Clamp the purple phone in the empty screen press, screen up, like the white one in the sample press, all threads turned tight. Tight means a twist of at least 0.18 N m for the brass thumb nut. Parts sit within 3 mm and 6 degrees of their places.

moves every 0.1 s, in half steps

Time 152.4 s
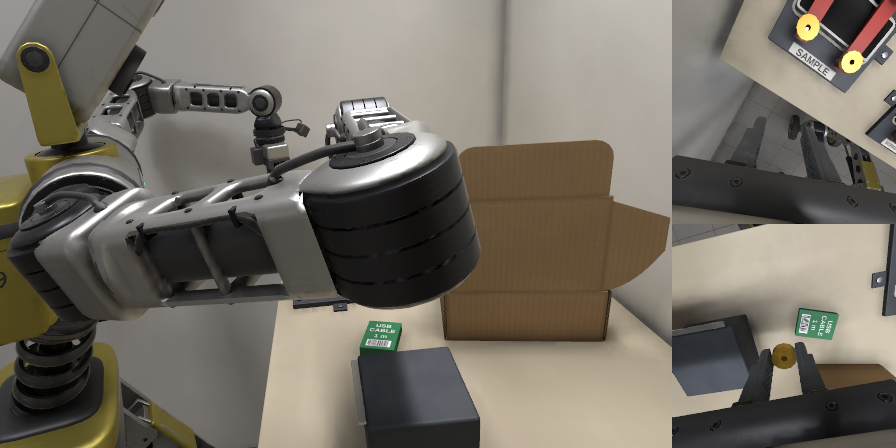C520 R506575389501600499492501600027e506521320 L461578515500600500537500407042e389516524

R450500604501438502500e535484610
R459502608501438502500e527490616
R465500609500438500500e517494620
R466500611502438499500e507498619
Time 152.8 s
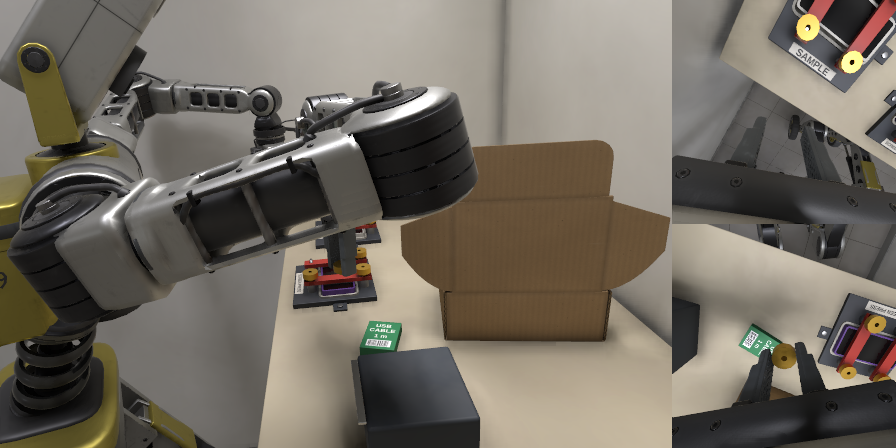C520 R494576415500600499443501582027e511518346 L461578515500600500537500407042e389516524

R467500613503438501500e497502618
R468500612501438502500
R467500610500438500500
R467506610502438499500
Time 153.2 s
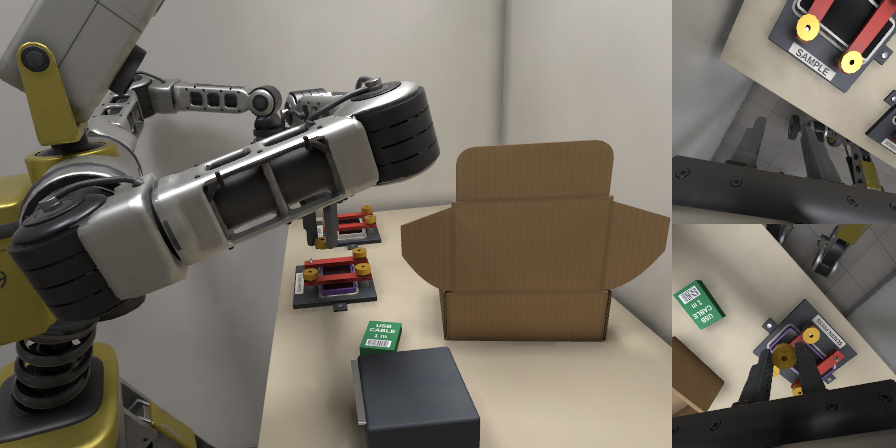C520 R486576439500600499411500546027e509519371 L461578515500600500537500407042e389516524

R470516606502438499500
R474534594502440499500
R480550577502446499500
R490552546502460499500
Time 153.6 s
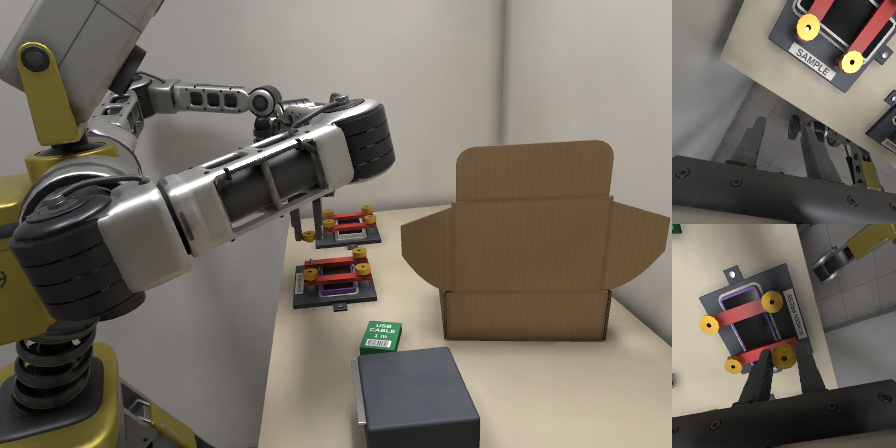C520 R480582460500600499400500503027e501525391 L461578515500600500537500407042e389516524

R498544520502472499500
R503526505501486502500
R502510499500496500500
hold
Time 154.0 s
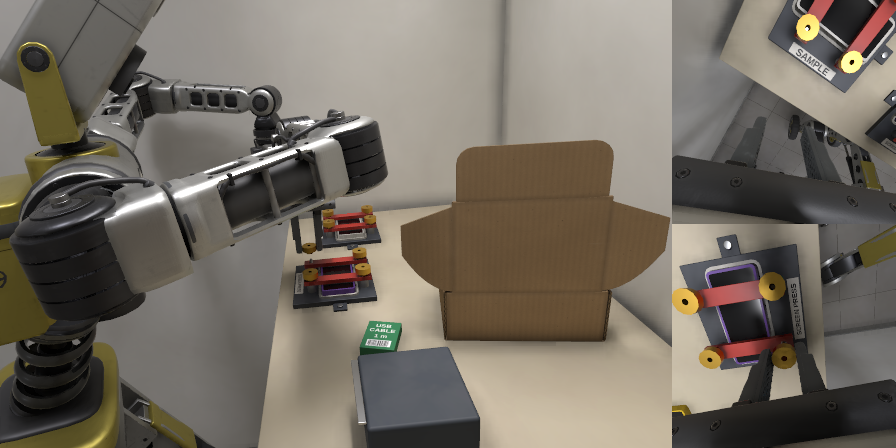C520 R479589462500600500401500490027e500529393 L461578515500600500537500407042e389516524

hold
hold
hold
R503500501
hold
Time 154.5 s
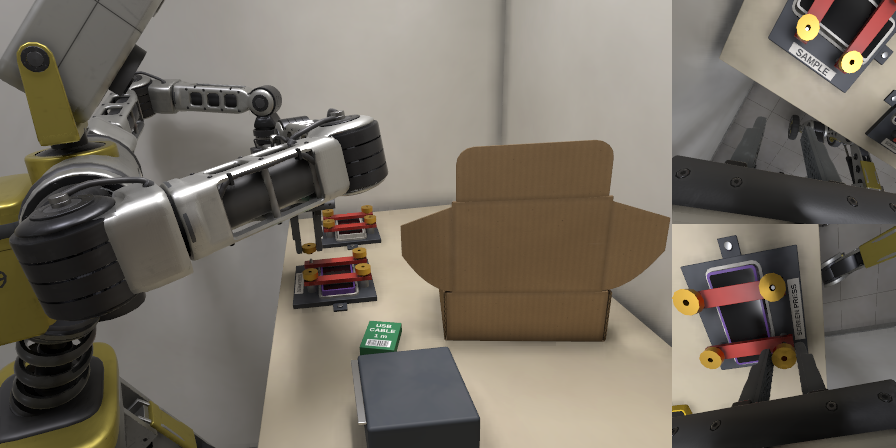C520 R480589462500600500401500490027e500529393 L461578515500600500537500407042e389516524

hold
hold
R500508500
R502518499
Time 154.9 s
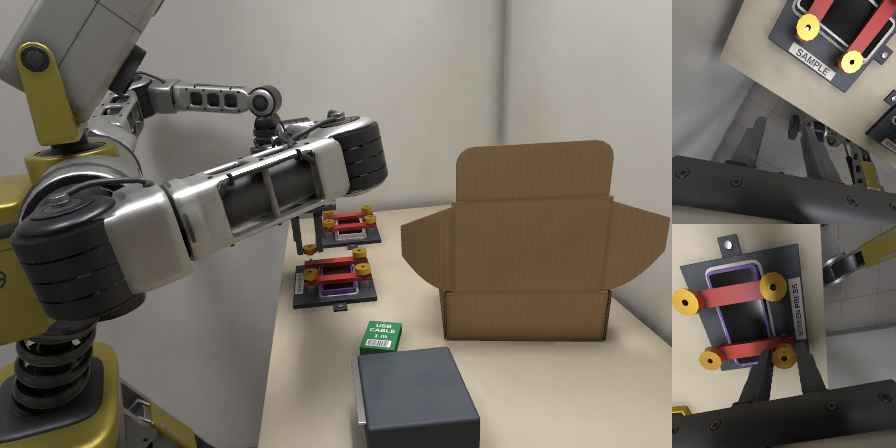C520 R480590462500600500401500490027e500529393 L461578515500600500537500407042e389516524

R502520499
R500516500
hold
R500508500
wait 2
R500500500
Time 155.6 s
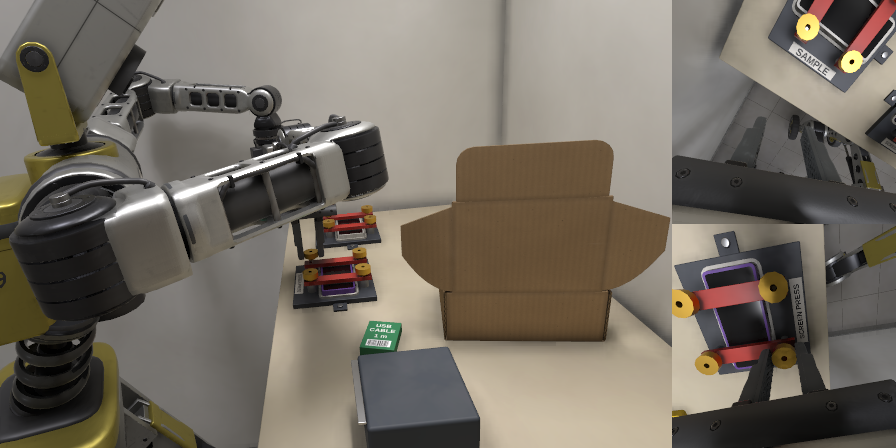C520 R480592462501600500401501490027e500531393 L461578515500600500537500407042e389516524

R501494502
hold
R498496501
R497506499
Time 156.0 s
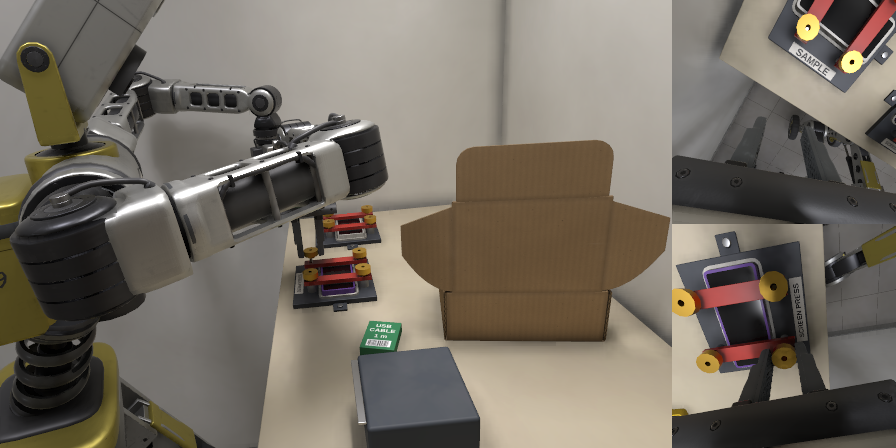C520 R480591462500600500401500490027e500530394 L461578515500600500537500407042e389516524

R499512498
R500510500
hold
hold
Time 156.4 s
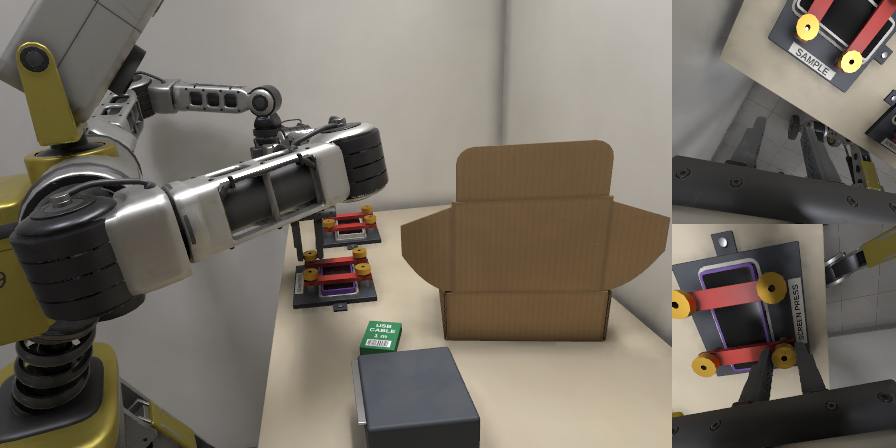C520 R480593462500600500401500490027e500531394 L461578515500600500537500407042e389516524

R501502502500550500500
R501500502500600500500
R501500502500618500500e497484502
R501500502502620499500
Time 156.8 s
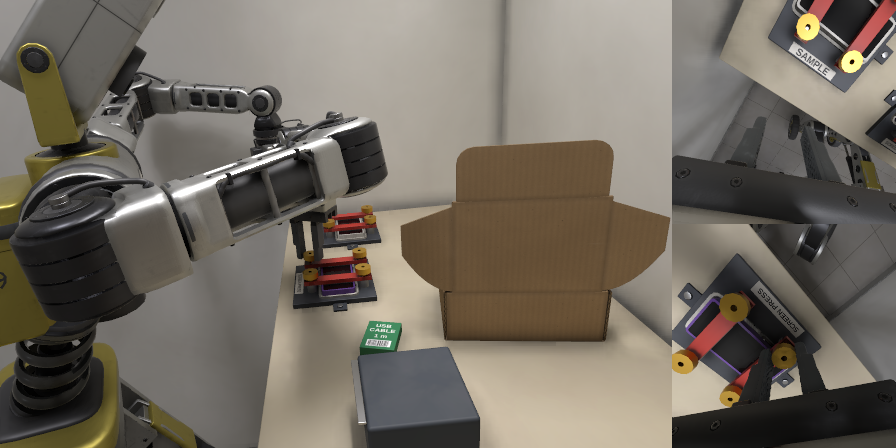C520 R479593462500600500417500556027e500530394 L461578515500600500537500407042e389516524

R501500502502622499500
R501500502500622500500
R501500502500620500500
R502500503502618499500
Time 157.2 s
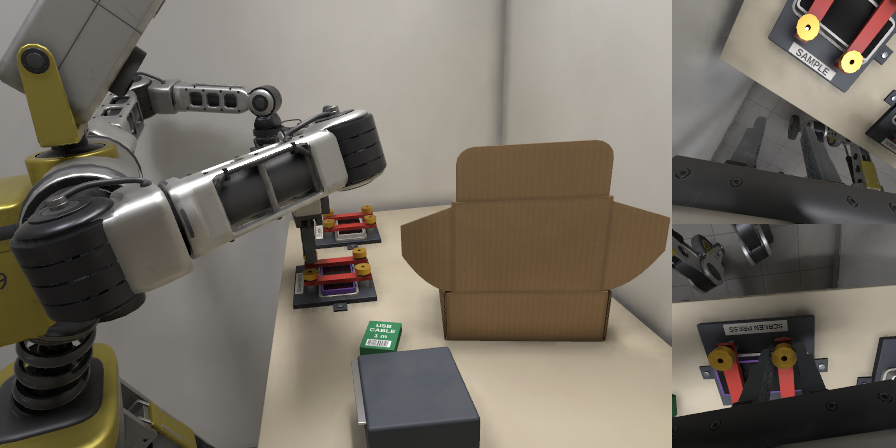C520 R479593462500600500492500600027e499528394 L461578515500600500537500407042e389516524

R502500503502618499500
R504500502500620500500
R504500502500620500500
R504500502501620497500
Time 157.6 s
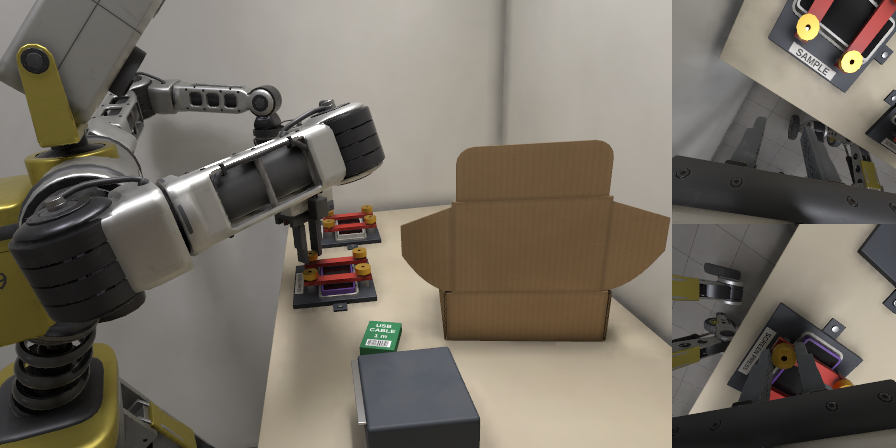C520 R479593463499600500573500568027e499526394 L461578515500600500537500407042e389516524

R504500502499620498500
R504500502500614500500
R504500502502586499500
R503500501502556499500
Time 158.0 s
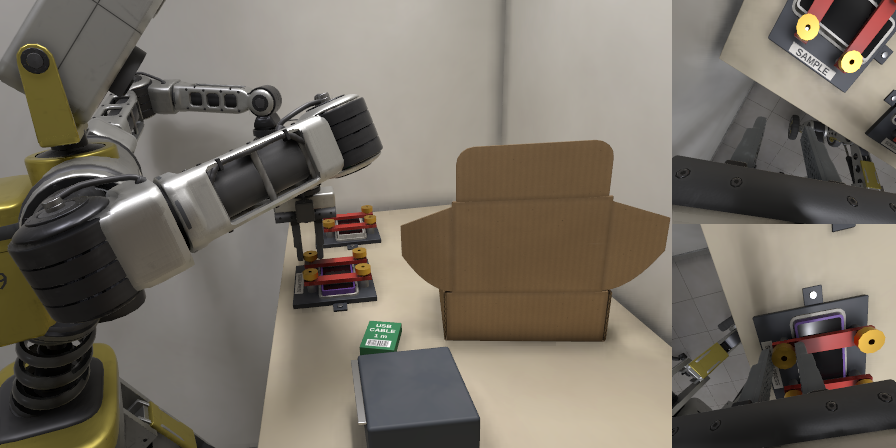C520 R480593463500600500600500502027e498524395 L461578515500600500537500407042e389516524

R503500501500542500500
R503500501499540498500
R503500501499540498500
R503500501502544499500
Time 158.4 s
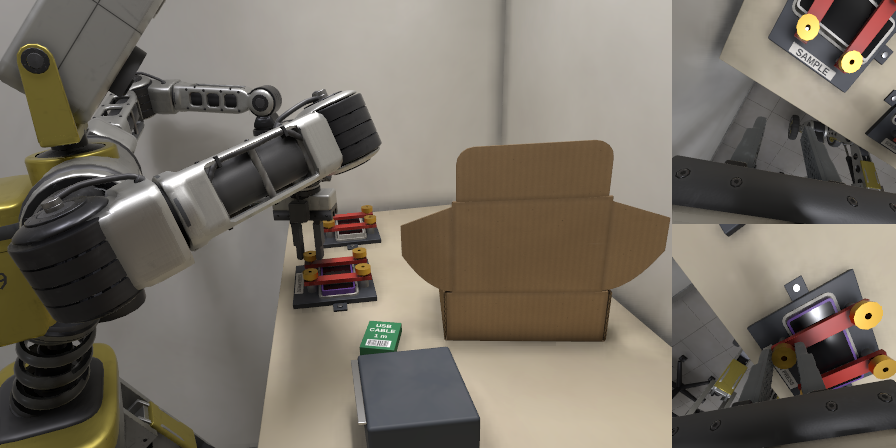C520 R480593463500600500596500472027e498523395 L461578515500600500537500407042e389516524

R503500501502572499500e496482500
R503500501500602500500
R503500501499616498500
R503500501499620498500
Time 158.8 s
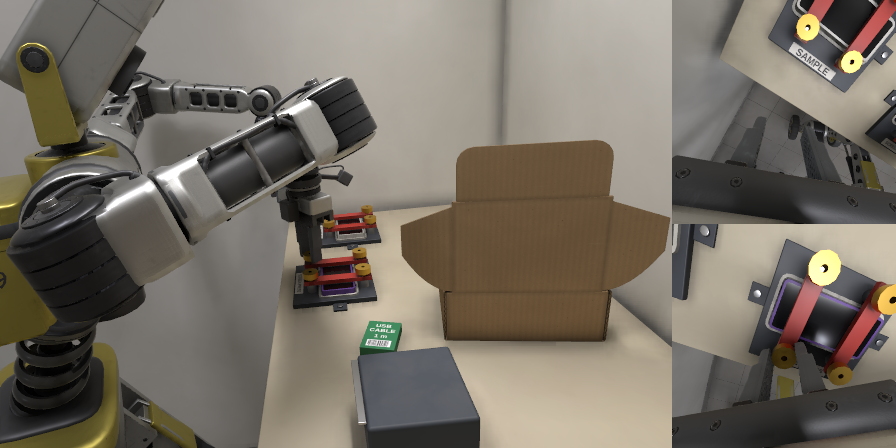C520 R480593463500600500550500414027e497519395 L461578515500600500537500407042e389516524

R503500501500620500500
R503500501500618500500
R503500501499618498500
R503500501499620498500
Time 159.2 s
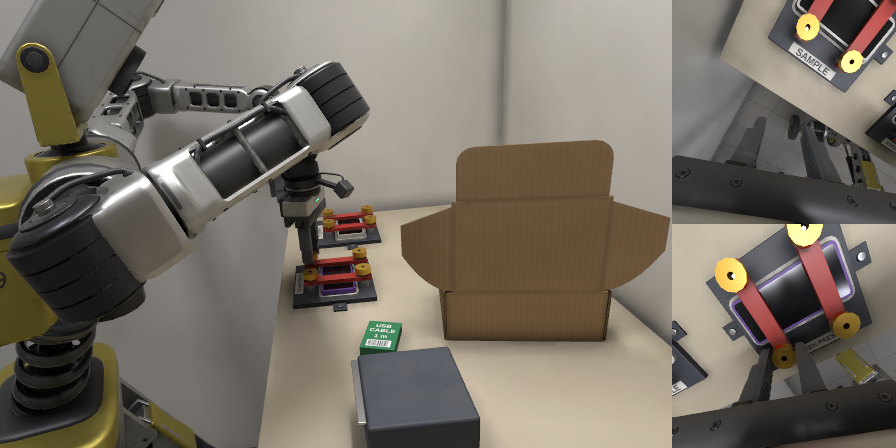C520 R480593462500600500464500407027e495515396 L461578515500600500537500407042e389516524

R503500501499620498500
R503500501500612500500
R503500501500570500500
hold
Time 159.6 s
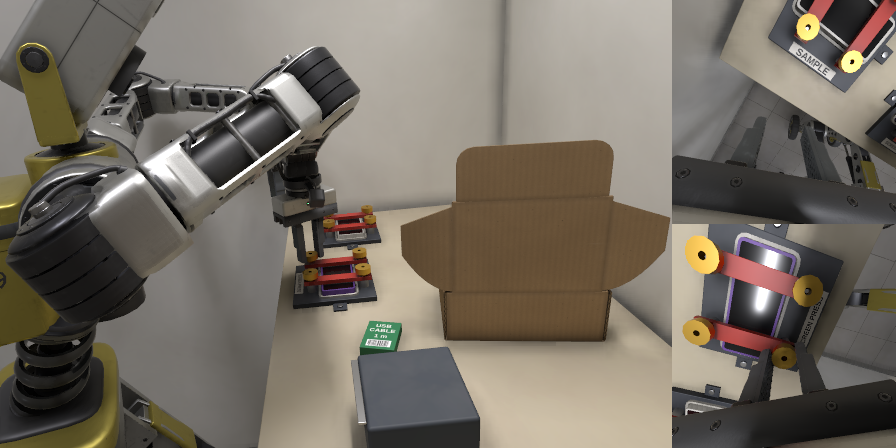C520 R480593462499600500415499447027e492511396 L461578515500600500537500407042e389516524

R503500501499504498500
hold
hold
R502500503502450499515
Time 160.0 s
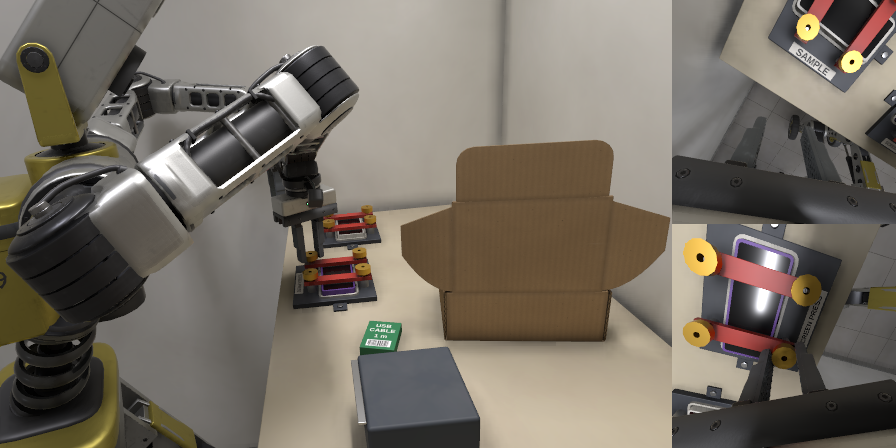C520 R480593462500600500417500444027e492511397 L461578515500600500537500407042e389516524

R502500503500402500500
R501502502500384500500
R498502501500382500500
R497500499500382500500
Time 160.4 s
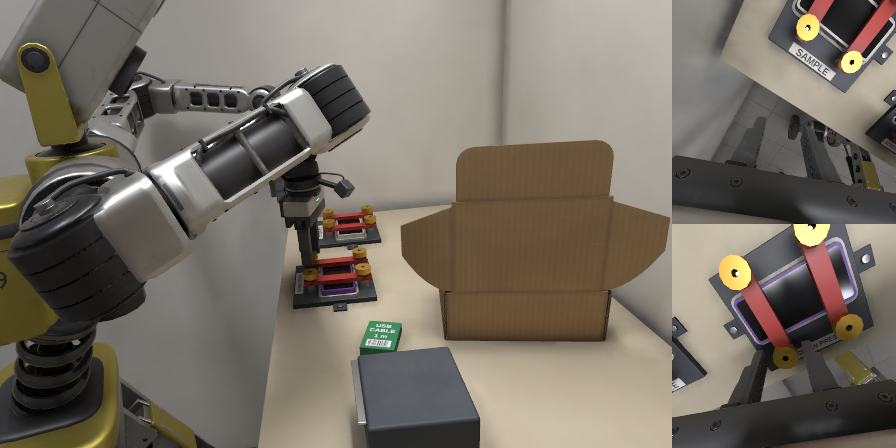C520 R480593463500600500489500401042e495516396 L461578515500600500537500407042e389516524

R500500500500384500500
R500500500500384500500
R500500500500384500500
R499500498500384500500
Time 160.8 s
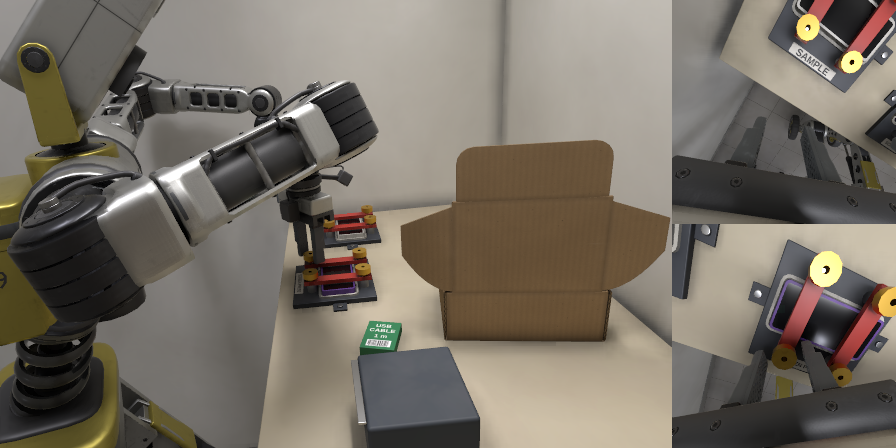C520 R480593463500600500569500428042e497520395 L461578515500600500537500407042e389516524

R500500500500382500500e503508498
R500500500500382500500
R500500500500384500500
R500500500500384500500
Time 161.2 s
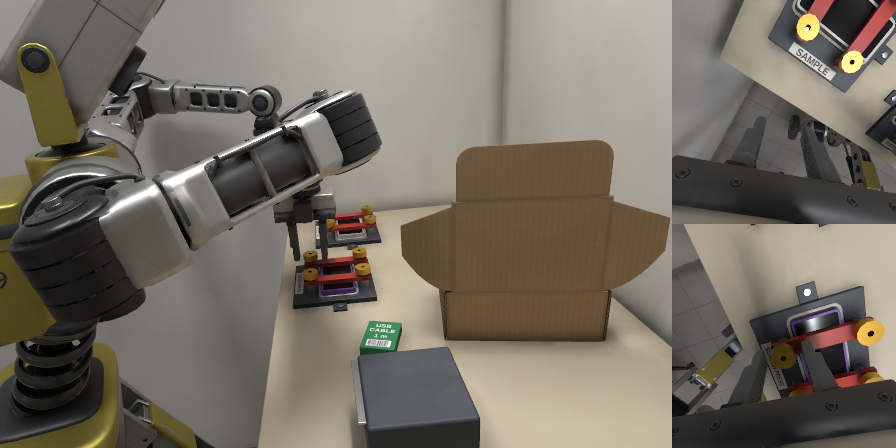C520 R480593463500600500600500507042e498523395 L461578515500600500537500407042e389516524

R500500500500384500500
R500500500500384500500
R500502500500384500500
R500500500500384500500
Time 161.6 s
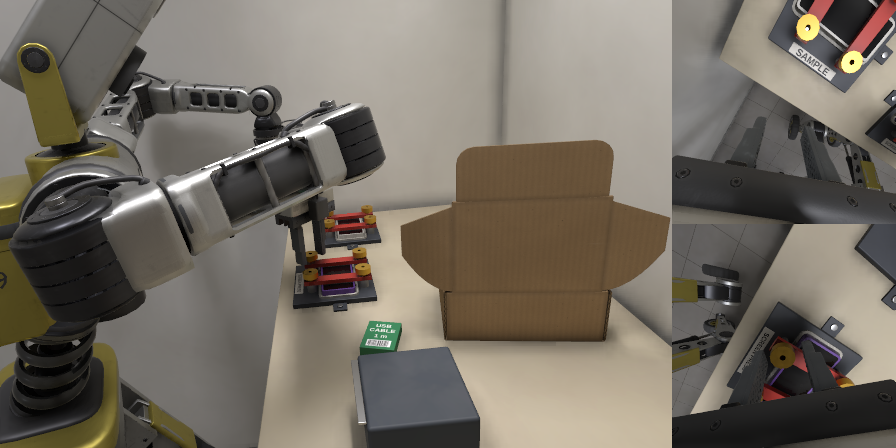C520 R480593463500600500558500581042e499526394 L461578515500600500537500407042e389516524

R500500500500382500500
R500500500500382500500
R500500500500384500500
R500500500498384501500
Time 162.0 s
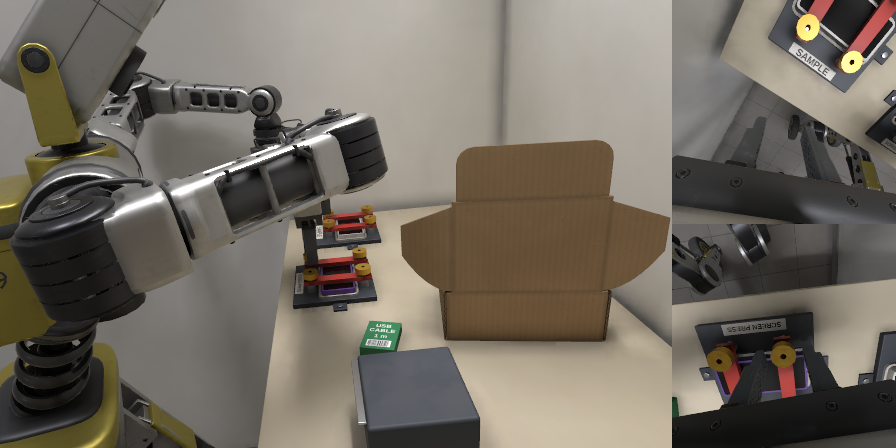C520 R480593463500600500474500597042e500529394 L461578515500600500537500407042e389516524

R500500500500384500500
R500500500500384500500
R500500500499400498477
R500500500500482500500
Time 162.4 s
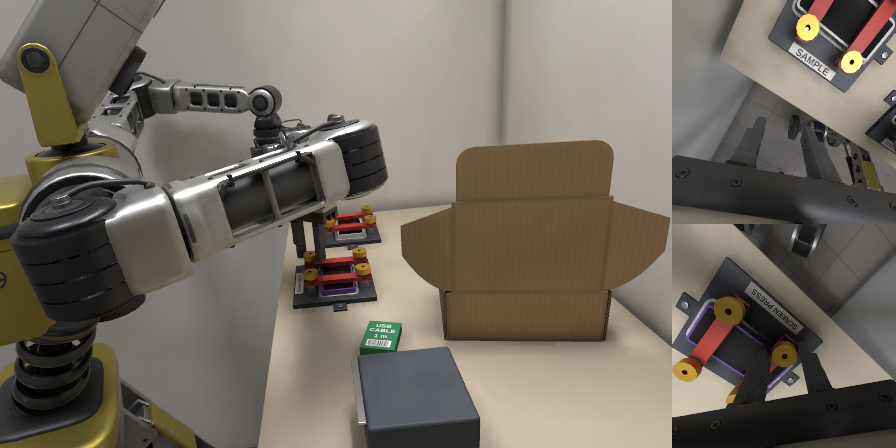C520 R480593463500600500416500554026e500530394 L461578515500600500537500407042e389516524

R500502500500570500500e498490501
R502502499500610500500
R500502500500618500500
R500502500500620500500
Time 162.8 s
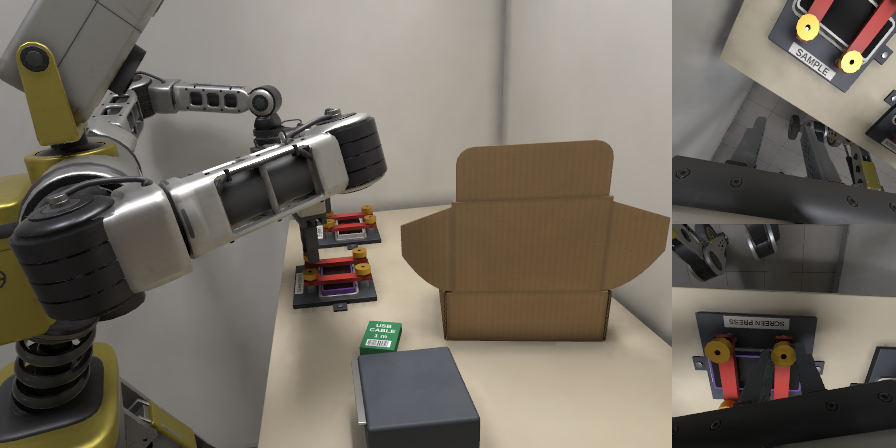C520 R480593463500600500481500598026e500529394 L461578515500600500537500407042e389516524

R500502500500620500490
R500502500500620500500
R499502503500620500500
R499502503500618500500
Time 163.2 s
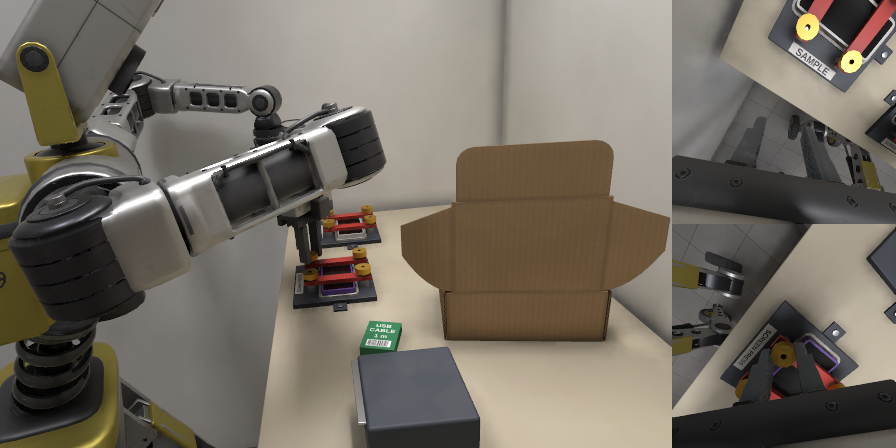C520 R480593462500600500556500583026e499527394 L461578515500600500537500407042e389516524

R499502503502618499500e495482503
R502502503502620499500
R501502502500620500500
R501502502499620498500
